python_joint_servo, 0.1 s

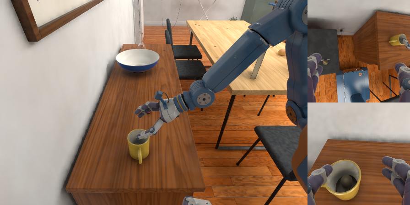R joints 160 6 123 -1 22 79, 645 -237 120, 85 3 -52, 8 -99 7, 89, tips 0 -56 146, 12 49 147, -12 50 147. L joints 170 8 77 12 -76 82, 564 208 327, 29 -33 -90, -11 -95 30, 126, tips 0 75 145, 12 -74 147, -12 -74 147. Torso joints 551. Camera 601 226 558, -1 -80 -60, -100 0 0
right.servo_j([2.793, 0.105, 2.140, -0.019, 0.384, 1.384])
right.gripper.move(0.089)
right.move_thumb(0.000, -0.056, 0.146)
right.move_index(0.012, 0.049, 0.147)
right.move_middle(-0.012, 0.050, 0.147)
left.servo_j([2.964, 0.139, 1.341, 0.215, -1.320, 1.431])
left.gripper.move(0.126)
left.move_thumb(0.000, 0.075, 0.145)
left.move_index(0.012, -0.074, 0.147)
left.move_middle(-0.012, -0.074, 0.147)
torso.move(0.551)

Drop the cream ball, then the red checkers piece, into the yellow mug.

right.servo_j([2.809, 0.192, 2.156, 0.154, 0.421, 1.198])
right.gripper.move(0.072)
right.move_thumb(0.000, -0.048, 0.145)
right.move_index(0.012, 0.038, 0.138)
right.move_middle(-0.012, 0.039, 0.140)
left.servo_j([2.964, 0.138, 1.341, 0.216, -1.320, 1.431])
